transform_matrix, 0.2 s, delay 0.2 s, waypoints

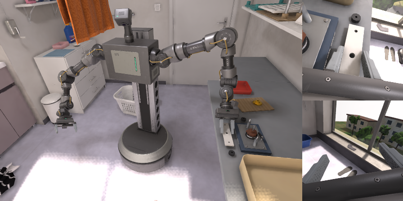R 538 -302 707, 60 80 -7, 74 -52 41, 110. L 333 701 851, 75 18 -64, 23 -97 0, 40. Base. Camera 1077 644 1514, -74 -37 -56, -41 91 -7
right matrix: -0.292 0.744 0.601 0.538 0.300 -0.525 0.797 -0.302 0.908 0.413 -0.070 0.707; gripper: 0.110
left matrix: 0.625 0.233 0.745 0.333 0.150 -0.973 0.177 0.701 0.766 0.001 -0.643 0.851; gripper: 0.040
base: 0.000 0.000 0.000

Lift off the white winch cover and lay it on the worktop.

right matrix: -0.293 0.744 0.601 0.538 0.300 -0.525 0.797 -0.303 0.908 0.413 -0.069 0.707
left matrix: 0.629 0.237 0.741 0.335 0.158 -0.972 0.177 0.697 0.761 0.006 -0.648 0.835; gripper: 0.030
